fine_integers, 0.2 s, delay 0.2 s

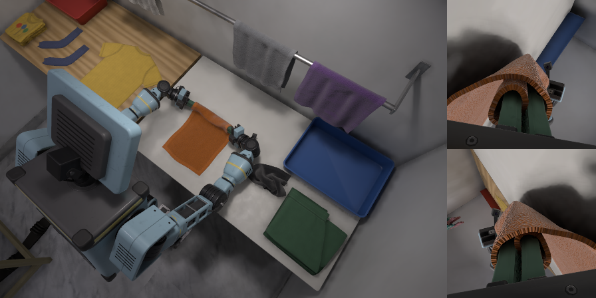R 644 -102 58, 20 92 -33, -34 -25 -90, 3. L 646 90 56, 21 -92 -34, 35 -26 90, 3. Base. Camera 213 -483 1267, 25 25 -94, 61 -79 -5
64428,-10224,5805,-18502,4737,480,338,64588,8966,5604,18584,4882,-408,336,0,0,0

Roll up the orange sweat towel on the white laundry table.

64661,-10107,5227,-19025,4858,442,570,64824,8921,5148,19099,4984,-368,539,3,28,0
